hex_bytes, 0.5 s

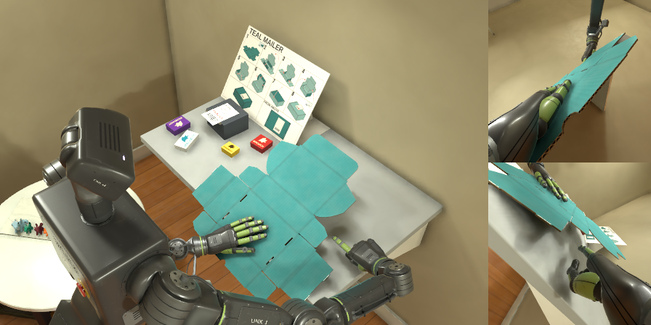R 323 1243 848, 16 88 44, -63 -25 74, 0, tips 32 83 87, 27 143 97, 5 40 64, -9 37 58, -21 38 55. L -1 1300 948, 74 60 31, -64 77 4, 29, tips 58 -103 74, 26 -142 100, 4 -153 102, -17 -144 98, -40 -123 85. Base. Camera 2047, -1 70 71, 100 1 0

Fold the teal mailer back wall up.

853BCF9337EB8127DBFFF8008008008008008008008008008008008008008008007F87F580081F7FF7FAB657D77FC7FD807808814800800800800800800800800800800800800
